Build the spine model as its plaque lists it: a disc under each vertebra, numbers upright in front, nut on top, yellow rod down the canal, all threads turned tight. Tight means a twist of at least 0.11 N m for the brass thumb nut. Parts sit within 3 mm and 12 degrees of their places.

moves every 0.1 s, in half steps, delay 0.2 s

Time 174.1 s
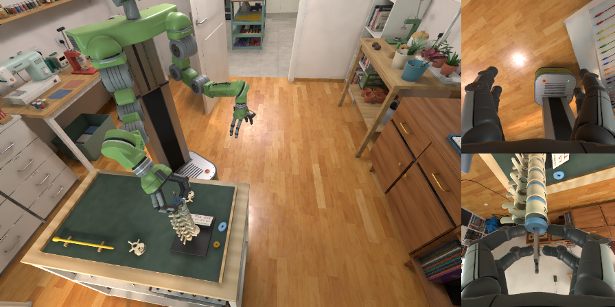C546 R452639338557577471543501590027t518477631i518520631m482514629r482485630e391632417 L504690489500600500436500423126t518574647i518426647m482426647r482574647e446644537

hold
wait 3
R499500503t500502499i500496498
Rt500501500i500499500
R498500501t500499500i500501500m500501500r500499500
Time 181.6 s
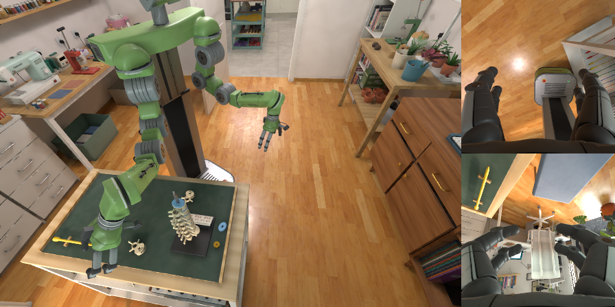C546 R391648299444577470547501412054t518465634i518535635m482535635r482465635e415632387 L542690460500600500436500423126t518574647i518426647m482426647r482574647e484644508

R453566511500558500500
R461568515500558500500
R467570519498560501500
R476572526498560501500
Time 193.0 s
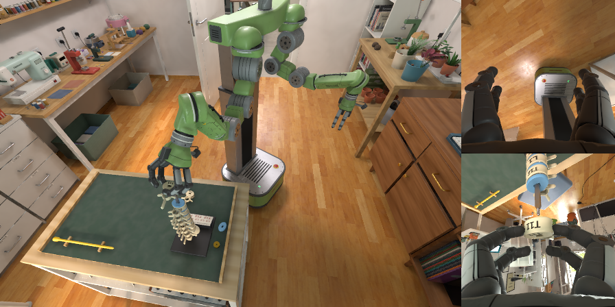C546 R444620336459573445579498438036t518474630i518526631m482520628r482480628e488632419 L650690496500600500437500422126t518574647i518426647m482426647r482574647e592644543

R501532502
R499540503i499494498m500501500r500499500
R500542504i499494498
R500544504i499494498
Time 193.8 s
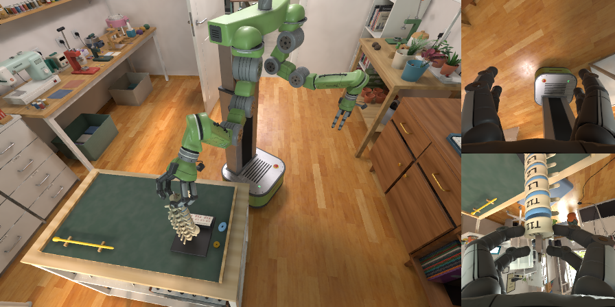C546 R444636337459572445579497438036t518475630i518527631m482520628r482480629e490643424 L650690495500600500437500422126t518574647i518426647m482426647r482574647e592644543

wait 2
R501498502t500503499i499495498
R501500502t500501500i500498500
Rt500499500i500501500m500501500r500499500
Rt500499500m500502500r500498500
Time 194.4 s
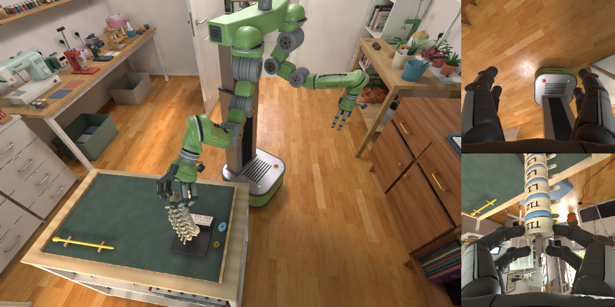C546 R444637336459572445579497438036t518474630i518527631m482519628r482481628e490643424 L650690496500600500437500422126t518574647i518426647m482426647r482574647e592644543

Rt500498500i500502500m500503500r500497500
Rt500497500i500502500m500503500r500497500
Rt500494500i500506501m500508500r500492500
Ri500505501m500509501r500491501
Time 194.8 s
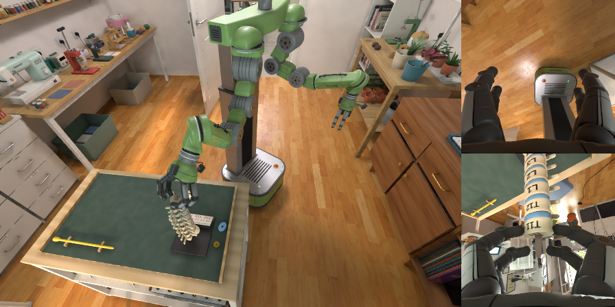C546 R444637336459572445579497438040t518472631i518529631m482521628r482479629e490643424 L650690495500600500437500422126t518574647i518426647m482426647r482574647e592644543

Rt500498500i500502499m500508502r500492502
R502498506t500498502i500502501m500507504r500493504
R512496521t500498504i500503504m500506506r500494506
R525494538i500503504
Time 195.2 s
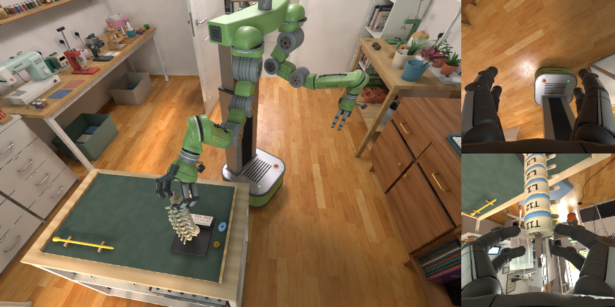C546 R444637336459572445579497438049t518468631i518533631m482530630r482470630e490643424 L650690496500600500437500422126t518574647i518426647m482426647r482574647e592644543

R534492549
R540496555500502500500
R547514551500510500500
R554538541502520499500
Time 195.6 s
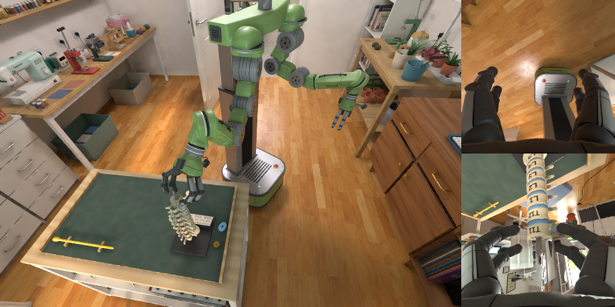C546 R451636346459572444578497438054t518465635i518536635m482535635r482465635e494648430 L650690496500600500437500422126t518574647i518426647m482426647r482574647e592644543

R556570530504532499500
R552596519504544499500e551546521 Le500498500
R541606508504550499500
R530606499503552497500
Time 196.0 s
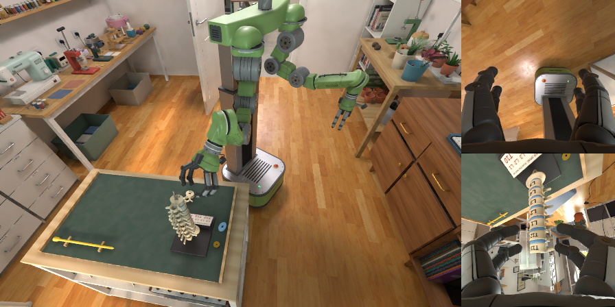C546 R462647352450573454566498425054t518465635i518536635m482535635r482465635e505656436 L650690496500600500437500422126t518574647i518426647m482426647r482574647e592644543

R524606495503554497500
R521608492501554497500
R519608488501554497500
R517606487501552497500
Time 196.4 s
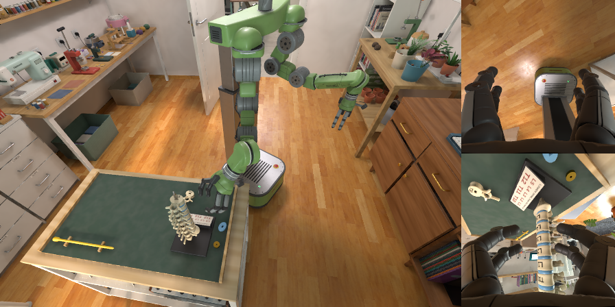C546 R468671352437575479531499405054t518465635i518536635m482535635r482465635e511659434 L650690495500600500437500422126t518574647i518426647m482426647r482574647e591643543

R517600489500548496500
R516594492499542496500
R511572496499526496500
R504546500499510498500
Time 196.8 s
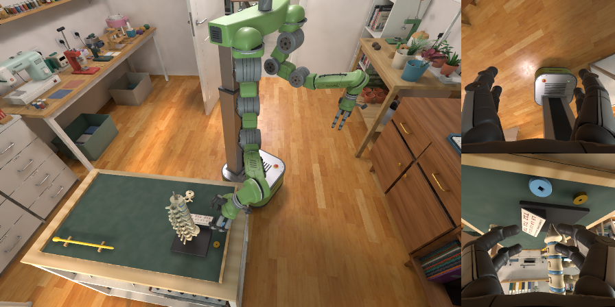C546 R472695350435576505493500400054t518465635i518536635m482535635r482465635e512653422 L650690495500600500437500422126t518574647i518426647m482426647r482574647e591643544

R501522504
hold
hold
hold
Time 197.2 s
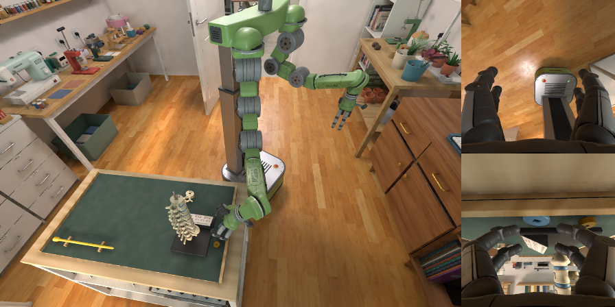C546 R473704350436576510484500401054t518465635i518536635m482535635r482465635e512652420 L650690496500600500437500422126t518574647i518426647m482426647r482574647e591643544

hold
hold
hold
R499510503t500507496i500494495m500495495r500505495
R497520503t500512496i500489495m500489495r500511495
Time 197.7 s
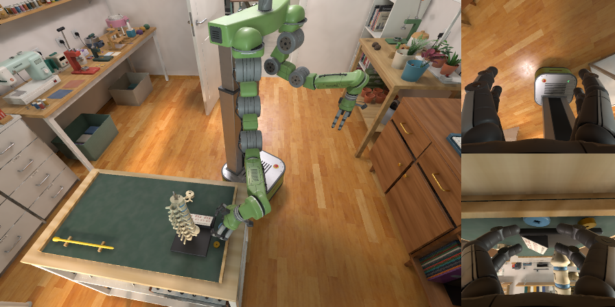C546 R473704350436576510485500401054t518465635i518536635m482535635r482465635e512652421 L650690495500600500437500422126t518574647i518426647m482426647r482574647e591643544

R497518503i500488496m500489496r500511496
R499510503t500496501i500501500m500501500r500499500
R501506504499498498500t500496499i500500499m500501499r500499499
hold
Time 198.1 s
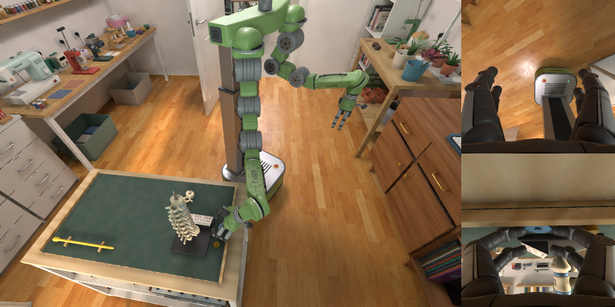C546 R472707349436576510485500401038t518473631i518528631m482527631r482473631e512653420 L650690496500600500437500422126t518574647i518426647m482426647r482574647e591643544

Rt500507499i500492499m500491498r500509498
hold
R501504504
hold
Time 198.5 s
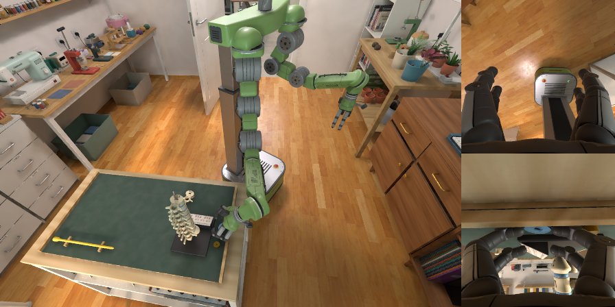C546 R472708349437577509485499401035t518476630i518527630m482523630r482477630e512653421 L650690495500600500437500422126t518574647i518426647m482426647r482574647e591643543

Ri500493499
R500506504
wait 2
R500488504
R500470504503498501500
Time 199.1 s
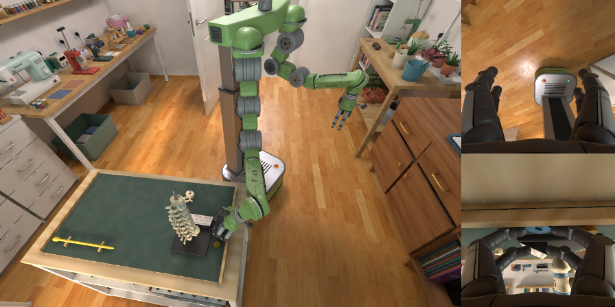C546 R472707349437577509485499401034t518476631i518526631m482520629r482480629e512653421 L650690496500600500437500422126t518574647i518426647m482426647r482574647e591643543

R500442500501486502500
R499424498500472500500
R499410496500458500500
R500400494500450500500
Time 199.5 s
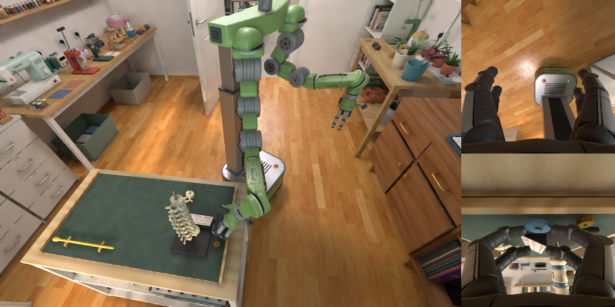C546 R472699349436577504493500400034t518476631i518526631m482520629r482480629e512654425 L650690495500600500437500422126t518574647i518426647m482426647r482574647e591643544

R500396494501446502500
R500394494501446502500
R499394496500446500500
R499392498500448500500
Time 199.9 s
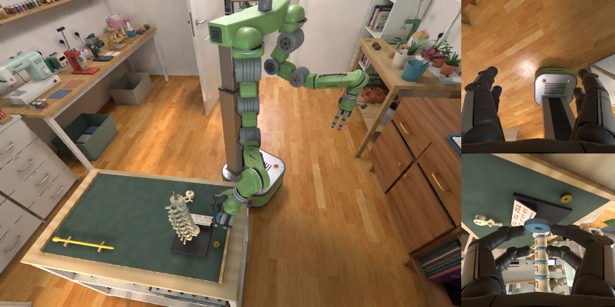C546 R473675346440577477536500407034t518476631i518526631m482520629r482480629e511656432 L650690496500600500437500422126t518574647i518426647m482426647r482574647e591643543

R497388499501448502500
R496386500501448502500
R494386500500450500500
R489388500499450498500
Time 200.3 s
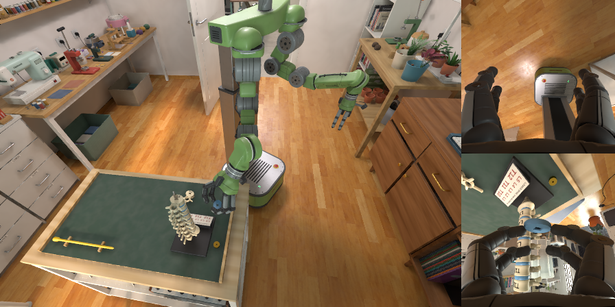C546 R473654345451576458566500425034t518476631i518526631m482520629r482480629e507652432 L650690496500600500437500422126t518574647i518426647m482426647r482574647e591643543

R484390497500448500500
R477396496500446500500
R466410494500444500500
R456424491499442498500
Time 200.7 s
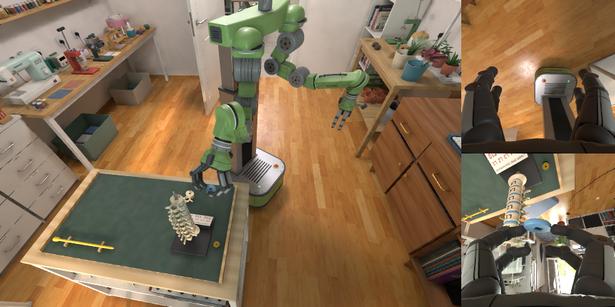C546 R471630344471576442590500456034t518476631i518526631m482520629r482480629e498639428 L650690496500600500437500422126t518574647i518426647m482426647r482574647e591643543

R448450486499440498500
R440474482499440498500
R436494479499444498500
R438506479498450501500
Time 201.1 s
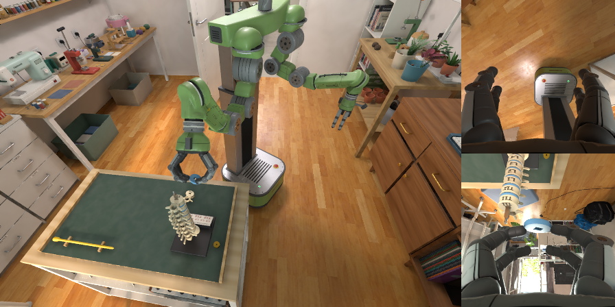C546 R461616340499577436600500499034t518476631i518526631m482520629r482480629e482625425 L650690496500600500437500422126t518574647i518426647m482426647r482574647e592643543

R453510484497462499500
R471508492497474499500
R489504498
R498500501498498501500
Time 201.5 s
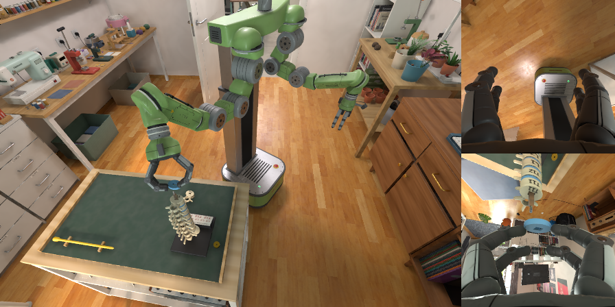C546 R449617336523577440594500535034t518476631i518526631m482520629r482480629e470617423 L649690495500600500437500422126t518574647i518426647m482426647r482574647e592643543

hold
hold
hold
hold
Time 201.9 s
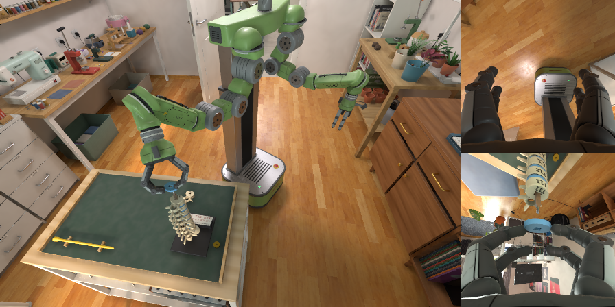C546 R449617335523576440593500536034t518476631i518526631m482520629r482480629e470617423 L650690496500600500437500422126t518574647i518426647m482426647r482574647e592643543

hold
hold
R501510504501500497500
R499524503
R499530503501500497500
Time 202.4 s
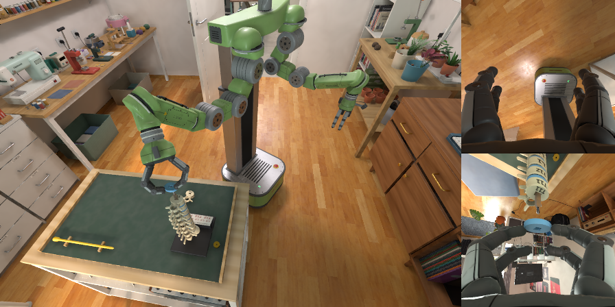C546 R449618335523576440593499536034t518476631i518526631m482520629r482480629e470618423 L650690496500600500437500422126t518574647i518426647m482426647r482574647e592643543

R499532503
R500532504
R500532504
R500532504
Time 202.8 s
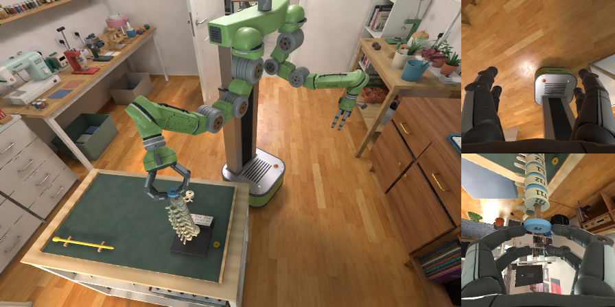C546 R449626335524577440593498536034t518476631i518526631m482520629r482480629e471623424 L650690495500600500437500422126t518574647i518426647m482426647r482574647e592643543

R499530503
R499518503
hold
hold
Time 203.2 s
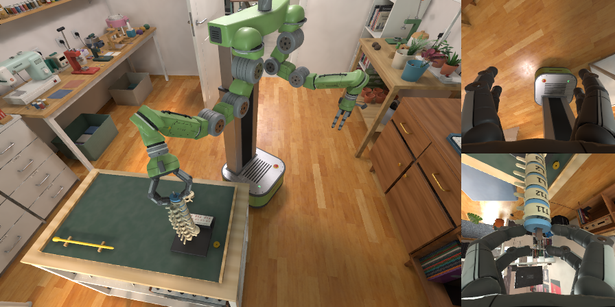C546 R449632335524577440593498536034t518476631i518526631m482520629r482480629e471627425 L650690495500600500437500422126t518574647i518426647m482426647r482574647e592643543

hold
R501500504t500501500i500496499
Rt500501500i500499500
Rt500499500i500501500m500501500r500499500
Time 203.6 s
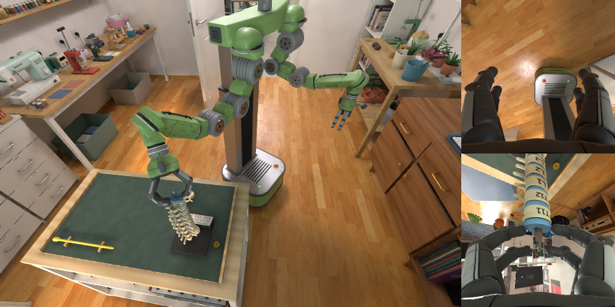C546 R449632335524577440593498536034t518476631i518526632m482520629r482480629e471627425 L650690496500600500437500422126t518574647i518426647m482426647r482574647e592643543

Rt500498500i500502500m500502500r500498500
Rt500497500i500502500m500503500r500497500
Rt500497500i500503500m500504500r500496500
Rt500495500i500505500m500509501r500491501
Ri500503499
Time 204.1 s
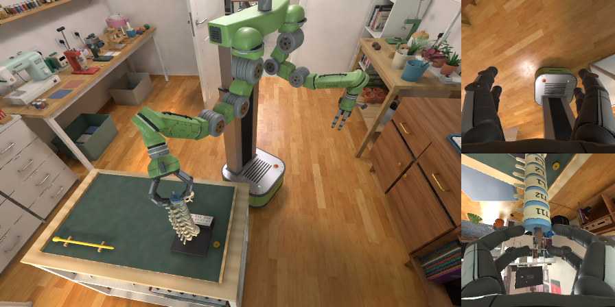C546 R449633335524577440593498536040t518473632i518529632m482522629r482478629e471627425 L650690495500600500437500422126t518574647i518426647m482426647r482574647e592643543

Rt500498499
R498498507t500497501i500503501m500506503r500494503
R491496523t500497502i500503503m500505504r500495504
R484494542
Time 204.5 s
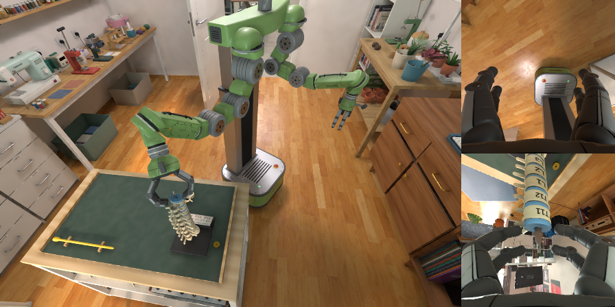C546 R449633336524577440593498536048t518468632i518533632m482531632r482469632e471628425 L650690495500600500437500422126t518574647i518426647m482426647r482574647e592643543

R477494558
R477496564500502500500
R486506570500508500500
R495526570500516500500
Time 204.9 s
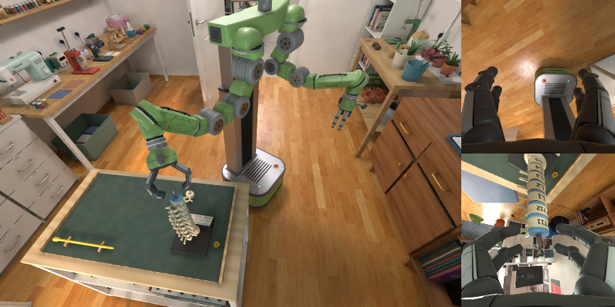C546 R445632347523576440594499535052t518466633i518535634m482534634r482466634e470630431 L650690496500600500437500422126t518574647i518426647m482426647r482574647e592643543

R504556567502528499500
R506584566502540499500
R502602561500544500500
R492610559500544500500
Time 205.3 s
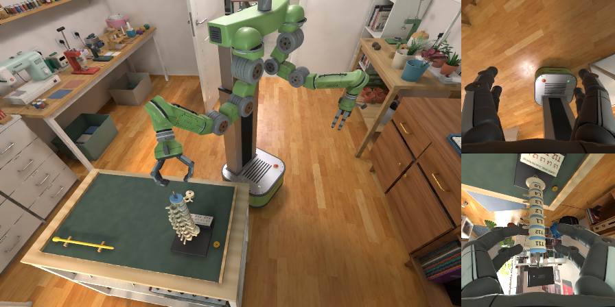C546 R444644361510576436599499514052t518466633i518535634m482534634r482466634e478645444 L650690496500600500437500422126t518574647i518426647m482426647r482574647e592643543

R484616560501540502500
R480616559501536502500
R477616558502532499500
R478616555500530500500
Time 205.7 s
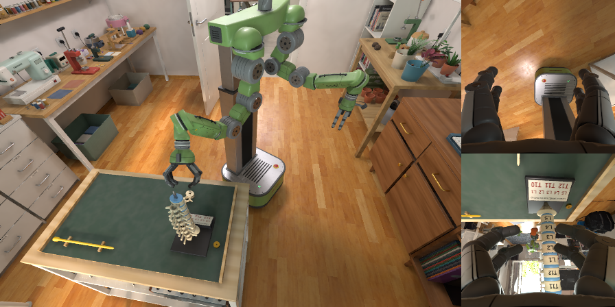C546 R441669374490576436599499483052t518466633i518534634m482534634r482466634e492664459 L650690496500600500437500422126t518574647i518426647m482426647r482574647e592643543

R483612551501526502500
R487604545501520502500
R491578527501512502500
R496554512
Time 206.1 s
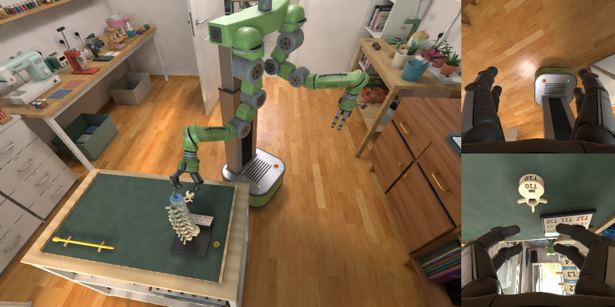C546 R436693384478577440594500465052t518466633i518534634m482534634r482466634e503673472 L650690496500600500437500422126t518574647i518426647m482426647r482574647e592643543

R500526504500502500500
R501508504
hold
hold
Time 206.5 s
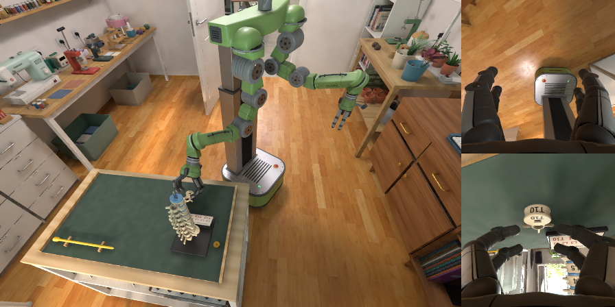C546 R436701386476577440593500463052t518466633i518534634m482534634r482466634e505674474 L650690496500600500437500422126t518574647i518426647m482426647r482574647e592643543

hold
R498498501
hold
hold
hold
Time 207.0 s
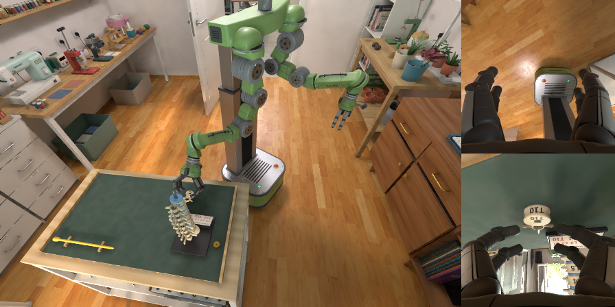C546 R436701386476577440593500463052t518466633i518534634m482534634r482466634e505674474 L650690496500600500437500422126t518574647i518426647m482426647r482574647e592643543

R498514501t501506497i500495496m500495496r500505496
R497530499500498500500t501511497i500489496m500489496r500511496
R497528499t500502499i500498500m500498500r500502500
R498518501t500501498i500496499m500496499r500504499
R499510503t500500498i500496498
